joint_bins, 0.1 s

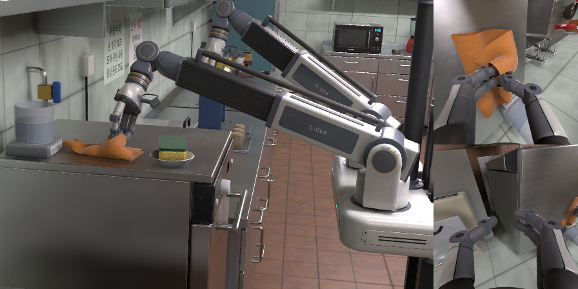R joints 17 121 149 25 -115 -90, 560 -226 1284, 17 34 -92, 6 93 36, 28, tips 0 -23 146, 12 22 147, -12 22 147. L joints -9 107 239 -40 -96 -104, 728 216 1215, 22 61 -76, 18 74 64, 0, tips 0 -9 140, 12 -15 144, -12 -16 145. Torso joints 704. Camera 293 1806 1632, 11 -96 -25, -99 -12 4

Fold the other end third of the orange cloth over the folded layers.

128 128 128 128 128 128 56 128 128 128 128 128 128 128 128 128 128 128 130 129 128 129 0 128 128 128 128 128 128 128 128 128 128
